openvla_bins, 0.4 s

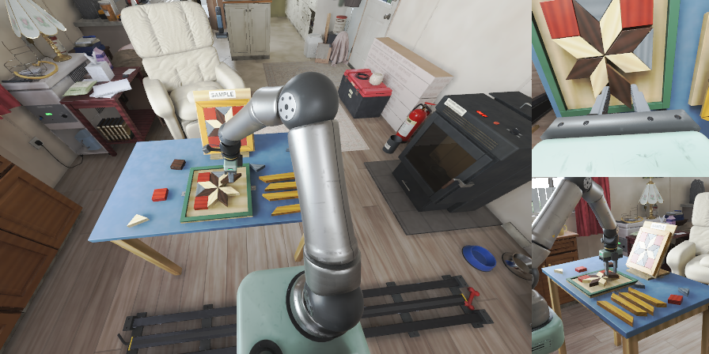R -147 -6 793, -12 62 77, -9 -78 62, 37. Base. Camera 689, 0 -62 -78

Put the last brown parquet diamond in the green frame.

124 132 129 128 127 126 74 128 128 128
